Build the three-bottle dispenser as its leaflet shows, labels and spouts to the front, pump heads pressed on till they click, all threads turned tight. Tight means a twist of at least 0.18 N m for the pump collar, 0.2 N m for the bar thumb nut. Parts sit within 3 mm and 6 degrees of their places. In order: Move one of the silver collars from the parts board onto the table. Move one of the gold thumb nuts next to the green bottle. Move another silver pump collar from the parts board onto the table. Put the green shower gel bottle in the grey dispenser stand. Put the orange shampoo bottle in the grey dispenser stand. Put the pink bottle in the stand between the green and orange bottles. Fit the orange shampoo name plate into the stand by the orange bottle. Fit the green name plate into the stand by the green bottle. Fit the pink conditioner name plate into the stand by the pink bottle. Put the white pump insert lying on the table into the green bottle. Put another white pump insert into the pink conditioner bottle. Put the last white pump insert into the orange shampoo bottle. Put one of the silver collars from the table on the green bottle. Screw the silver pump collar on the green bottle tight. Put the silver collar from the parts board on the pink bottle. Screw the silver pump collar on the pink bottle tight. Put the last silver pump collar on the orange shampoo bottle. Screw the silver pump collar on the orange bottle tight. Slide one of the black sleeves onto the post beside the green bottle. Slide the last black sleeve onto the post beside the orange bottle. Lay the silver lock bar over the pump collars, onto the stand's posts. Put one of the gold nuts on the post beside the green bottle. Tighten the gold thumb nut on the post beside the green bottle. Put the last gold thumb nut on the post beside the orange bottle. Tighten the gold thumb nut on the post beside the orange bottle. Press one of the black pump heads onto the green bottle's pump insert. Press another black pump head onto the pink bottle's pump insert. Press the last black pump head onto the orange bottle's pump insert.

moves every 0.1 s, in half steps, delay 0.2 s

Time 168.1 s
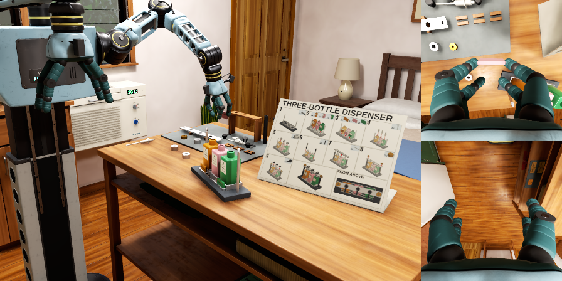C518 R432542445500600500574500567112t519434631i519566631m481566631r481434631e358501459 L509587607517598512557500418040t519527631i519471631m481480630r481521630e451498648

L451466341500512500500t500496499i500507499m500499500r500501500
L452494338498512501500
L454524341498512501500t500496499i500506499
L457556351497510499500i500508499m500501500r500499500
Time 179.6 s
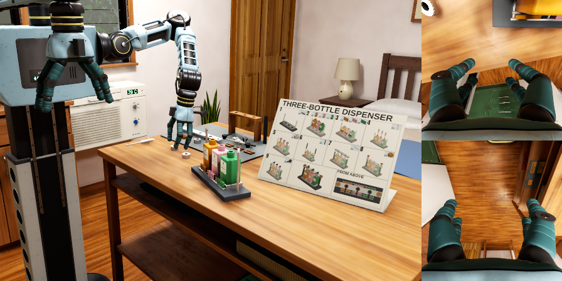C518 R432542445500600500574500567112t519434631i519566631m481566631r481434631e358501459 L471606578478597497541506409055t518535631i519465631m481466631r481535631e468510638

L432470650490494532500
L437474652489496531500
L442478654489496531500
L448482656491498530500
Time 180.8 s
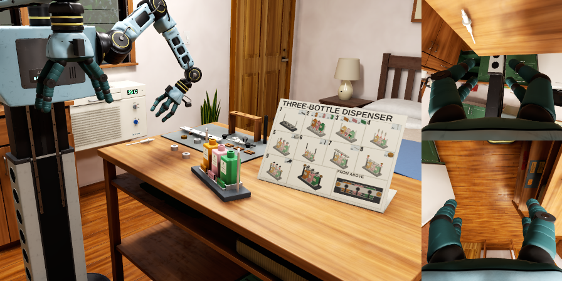C518 R432542445500600500574500567112t519434631i519566631m481566631r481434631e358501459 L446601651433571478542512410055t518535631i519465631m481466631r481535631e443495650

L461578556498502517500
L472556528
L481532512
hold
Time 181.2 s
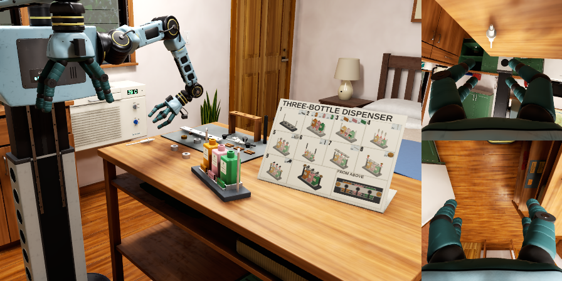C518 R433542445500600500574500567112t519434631i519566631m481566631r481434631e358501459 L441611664423559474541513410055t518535631i519465631m481466631r481535631e454513652

L495506503
hold
hold
L498502501t500499500i500501500m500501501r500499501
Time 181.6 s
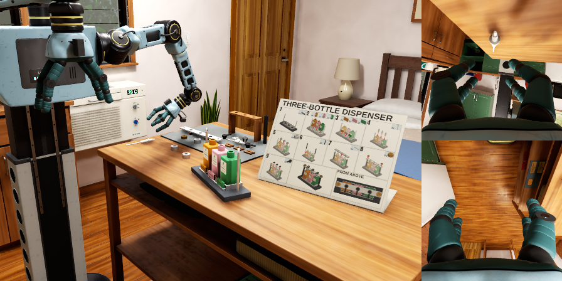C518 R432542445500600500574500567112t519434631i519566631m481566631r481434631e358501459 L439616666423558475540514409055t518535631i519465631m481466631r481535631e456517651

L493514499t500488500i500512500m500512501r500488501
L489528497497502499500r500488500
L485544497t500488500i500512500m500511500r500489500e532542483
L482554496495502498500t500494499i500510498m500510498r500490498e541552474
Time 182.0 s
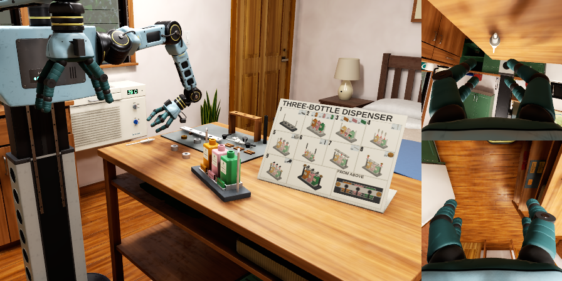C518 R432542445500600500574500567112t519434631i519566631m481566631r481434631e358501459 L438617666423558475540514409044t518529631i519469632m481471631r481530632e457517651

L478558496t500497500i500504500m500503500r500497500e543556471
L475556495499500498500t500492497i500513496m500513496r500488496e534554471
L478544496t500500501i500499500m500499500r500501500e525542478
L482530496t500501501e517528485
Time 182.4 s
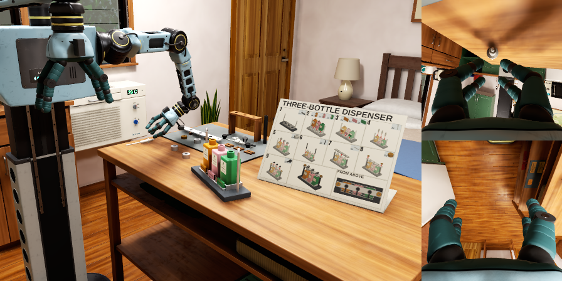C518 R433542445500600500574500567112t519434631i519566631m481566631r481434631e358501459 L436625665422558474539512409025t518521631i519480631m481480631r481520631e462525647

L487516497r500505502
Li500497501
hold
hold
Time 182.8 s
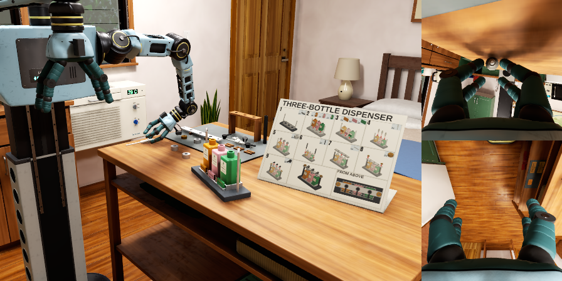C518 R432542445500600500574500567112t519434631i519566631m481566631r481434631e358501459 L433630664423558474540512409025t518520631i519479630m481480630r481520631e466530644

hold
Lt500494500i500505500m500504501r500495500
hold
Lt500494500i500505500m500504500r500494500
Lt500494500i500505500m500505500r500494500
Lt500494500i500505500m500506500r500494500
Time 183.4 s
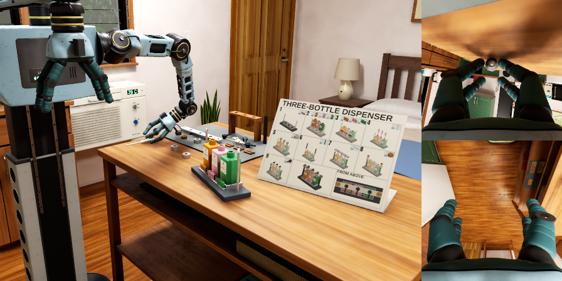C518 R432542445500600500574500567112t519434631i519566631m481566631r481434631e358501459 L433630664423558474539512409019t518516631i519482631m481482631r481518631e466530644

Lt500494500i500505500r500494500
Lt500499500i500499500m500505500r500494500
Li500500499m500505500r500494500
Li500500499m500505500r500494500
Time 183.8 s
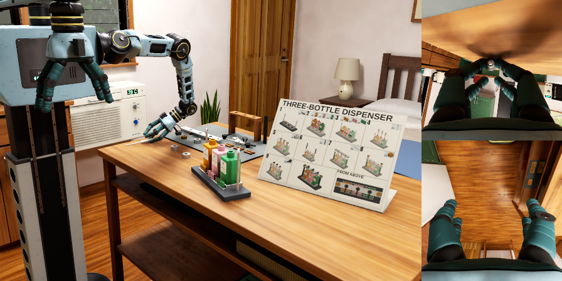C518 R432542445500600500574500567112t519434631i519566631m481566631r481434631e358501459 L433630664423558475539512409009t518511632i519485631m481487631r481512631e466530644

Lm500505500
Lt500494497i500507498m500506497r500494497
Lt500485493i500520492m500518490r500482489
Lt500478488i500531483m500529480r500471479
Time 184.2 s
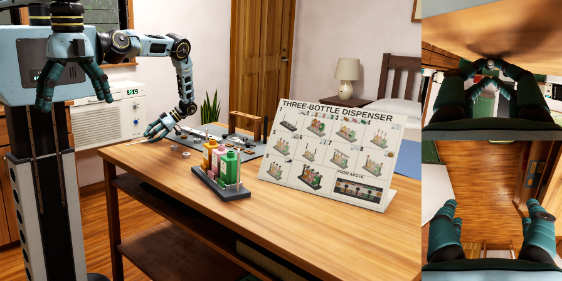C518 R432542445500600500574500567112t519434631i519566631m481566631r481434631e358501459 L433630664423558474539512409011t518511632i519484631m481492632r481506632e466530644

Lt500478487i500533480m500530478r500470477
Lm500530479r500470478
Lt500479488r500471479
hold
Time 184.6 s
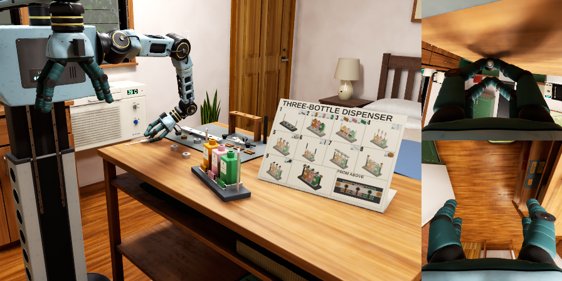C518 R432542445500600500574500567112t519434631i519566631m481566631r481434631e358501459 L433630664423558475539512409006t518508630i519486631m481494630r481504630e466530644

hold
L498456501
L498418501e470416525
L498420501
hold
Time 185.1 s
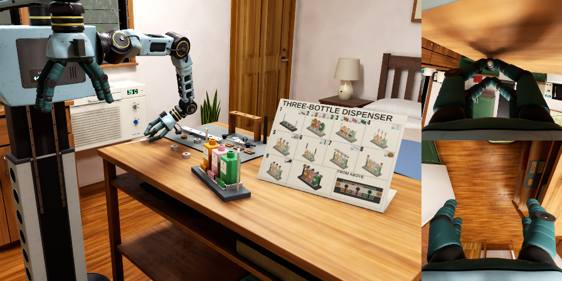C518 R433542445500600500574500567112t519434631i519566631m481566631r481434631e358501459 L433628664423558475539512409006t518508630i519486631m481494630r481504630e465529645

L497478499
hold
hold
hold
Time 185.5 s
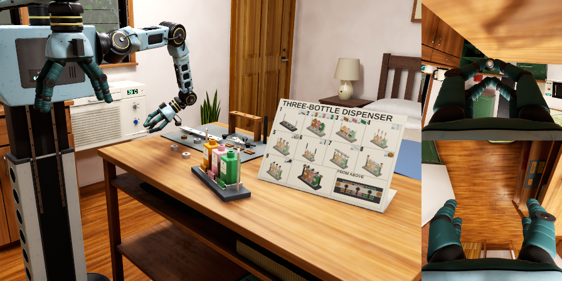C518 R432542445500600500574500567112t519434631i519566631m481566631r481434631e358501459 L433619664423559475539512409006t518508630i519486631m481494630r481504630e461519648

L497498499 B501500500
B508500500
B519500500
B527500501
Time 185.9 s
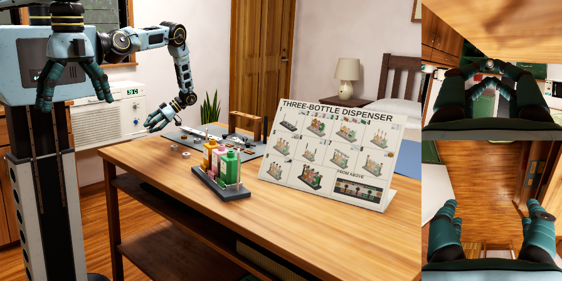C518 R433542445500600500574500567112t519434631i519566631m481566631r481434631e358501459 L433619664423558475539512409006t518508630i519486631m481494630r481504630e461518647

B524499501
Lt501480489i500533479 B513499500
hold
hold
